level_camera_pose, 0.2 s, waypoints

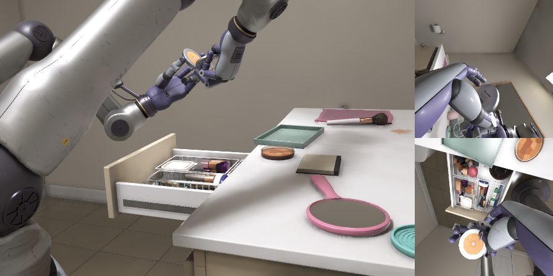R -17 53 1005, -72 9 69, 4 100 -8, 0, tips 20 52 130, 24 68 137, 5 65 136, -11 28 71. L -40 42 1032, 67 -65 -36, -49 -2 -87, 89, tips 17 2 137, 27 -104 138, 6 -104 138, -11 -31 89. Camera 427, -1 23 97, 100 4 0
R496513501428509569504600492000t500500500i500500500m500500500r500500500 L490510508567435464451498413089t500500500i500500500m500500500r500500500

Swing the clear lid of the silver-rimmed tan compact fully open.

Rt501518490i498486494m500489494r500501500 L490510508567435464451498413078t500494500i499506500m500505500
